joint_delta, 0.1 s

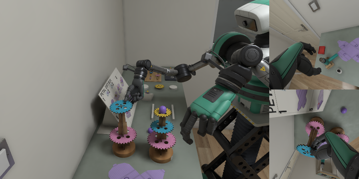R joints 48 28 -31 90 -116 75 -21, 616 -69 270, 58 80 -15, -10 -11 -99, 0, tips 15 40 123, 22 55 124, 6 55 124, -10 43 56, -22 42 51. L joints 57 71 -21 114 63 -102 45, 459 379 407, 0 -2 -100, -93 -36 0, 59, tips 15 -10 124, 24 -84 126, 6 -84 126, -10 -40 66, -21 -39 60. Torso joints 325. Base. Camera 676 780 751, -11 -89 -44, -99 14 -3

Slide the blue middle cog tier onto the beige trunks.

R462507512517498451485500t500512496i499494498m500496498r500499500l500500500 L500500500500500500500499t500500500i500500500m500500500r500500500l500500499 B500500500
